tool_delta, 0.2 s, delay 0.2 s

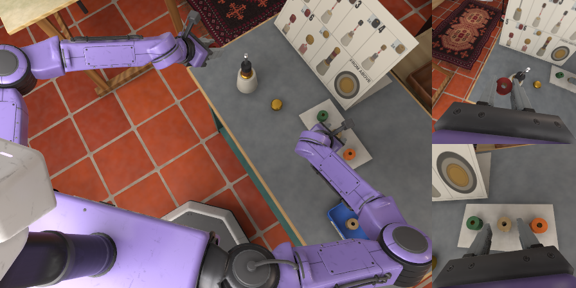R 261 1021 326, 48 79 39, 64 0 -77, 55. L -97 842 547, 52 72 46, 66 0 -75, 31. Base. Camera 1070, -10 95 29, 99 11 0

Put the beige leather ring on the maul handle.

R500500524500500500500 L500500500500500500490 B500500500
